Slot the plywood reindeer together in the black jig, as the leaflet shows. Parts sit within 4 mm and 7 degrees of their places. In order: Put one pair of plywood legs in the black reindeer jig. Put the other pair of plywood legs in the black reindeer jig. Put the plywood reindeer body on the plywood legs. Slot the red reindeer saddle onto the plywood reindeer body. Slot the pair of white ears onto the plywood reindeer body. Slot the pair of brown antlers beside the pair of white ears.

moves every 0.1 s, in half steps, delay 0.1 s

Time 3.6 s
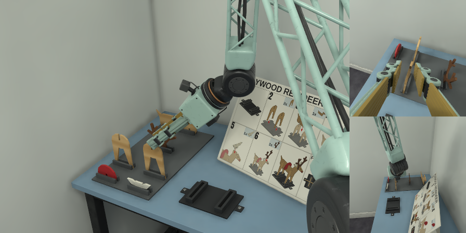C529 R476677542432566531541500591034e538508483

R483548511500530498500
R487550512500522498500
R485544511502512498488
R490532508
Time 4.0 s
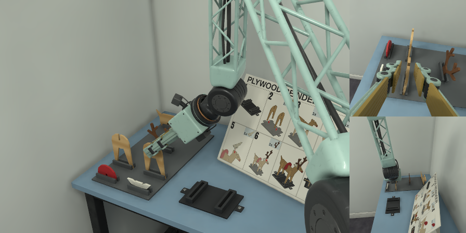C529 R473687545437566541555500584034e530515486

R493518503
hold
R500502498
hold
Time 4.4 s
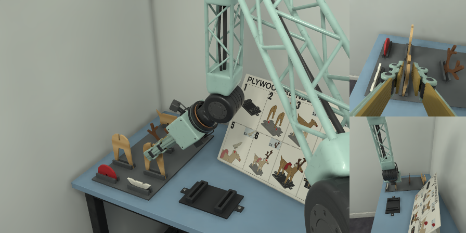C529 R472689545438566542555499583022e529517487

R500500500500500500478
hold
hold
hold
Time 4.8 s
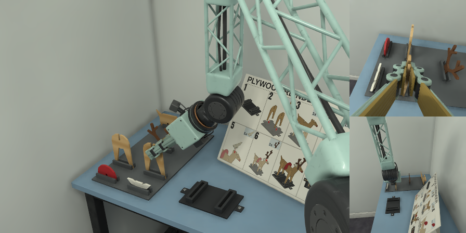C529 R472689545438566542555499583005e529517487

hold
hold
R500480500
R502458498
R507442495498508500500
